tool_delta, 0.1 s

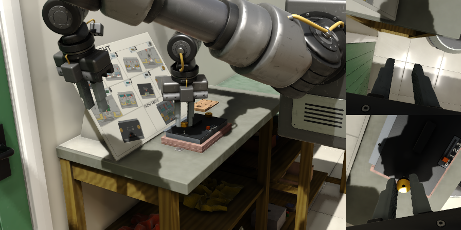R 16 418 1057, -2 99 14, 99 0 13, 19. L -171 300 873, 14 97 22, 85 0 -53, 27. Base. Camera 486, -1 35 94, 100 3 0

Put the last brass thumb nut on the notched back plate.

R500500502500500501495 L500500500500500500500 B500500500
